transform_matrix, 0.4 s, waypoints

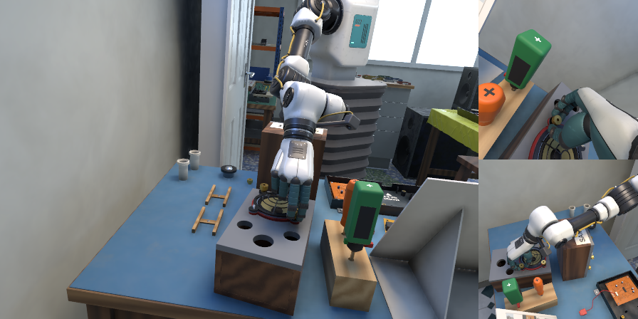R 543 -583 135, -1 0 -100, 79 -62 -1, 14, tips 19 34 123, 24 65 126, 6 62 125, -10 43 56, -22 41 51. Base. Camera 986 -962 456, -82 45 -36, 46 89 7
matrix: 0.619 0.785 -0.008 0.543 0.785 -0.619 0.002 -0.583 -0.003 -0.008 -1.000 0.135; gripper: 0.014; thumb: 0.019 0.034 0.123; index: 0.024 0.065 0.126; middle: 0.006 0.062 0.125; ring: -0.010 0.043 0.056; little: -0.022 0.041 0.051
base: 0.000 0.000 0.000

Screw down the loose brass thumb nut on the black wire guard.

matrix: 0.164 0.986 0.001 0.543 0.986 -0.164 0.004 -0.586 0.004 0.000 -1.000 0.135; gripper: 0.016; thumb: 0.013 0.032 0.124; index: 0.024 0.064 0.125; middle: 0.006 0.061 0.124; ring: -0.011 0.043 0.056; little: -0.021 0.041 0.051
base: 0.000 0.000 -0.001
